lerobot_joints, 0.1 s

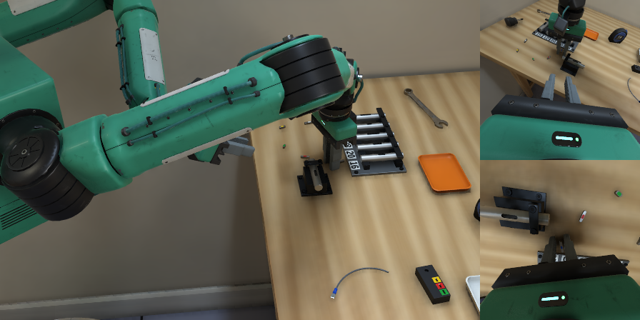R joints -65 147 41 87 116 -59 55, 658 -281 12, 0 0 -100, 30 95 0, 17. L joints 103 -14 -105 109 40 -91 -65, 467 -224 113, 82 -23 -52, -27 -96 0, 21. Torso joints 563. Camera -173 -1036 872, 49 63 -61, 77 -64 -4
{"right_j1.pos": -64.6, "right_j2.pos": 146.7, "right_j3.pos": 40.7, "right_j4.pos": 87.0, "right_j5.pos": 116.4, "right_j6.pos": -59.0, "right_j7.pos": 54.7, "right_grip.pos": 15, "left_j1.pos": 102.5, "left_j2.pos": -13.5, "left_j3.pos": -104.8, "left_j4.pos": 108.8, "left_j5.pos": 40.1, "left_j6.pos": -90.6, "left_j7.pos": -65.2, "left_grip.pos": 19, "t1.pos": 562.6}

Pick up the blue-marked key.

{"right_j1.pos": -64.7, "right_j2.pos": 146.7, "right_j3.pos": 40.8, "right_j4.pos": 86.8, "right_j5.pos": 116.5, "right_j6.pos": -59.1, "right_j7.pos": 54.5, "right_grip.pos": 0, "left_j1.pos": 102.5, "left_j2.pos": -13.5, "left_j3.pos": -104.8, "left_j4.pos": 108.8, "left_j5.pos": 40.1, "left_j6.pos": -90.6, "left_j7.pos": -65.2, "left_grip.pos": 19, "t1.pos": 562.6}
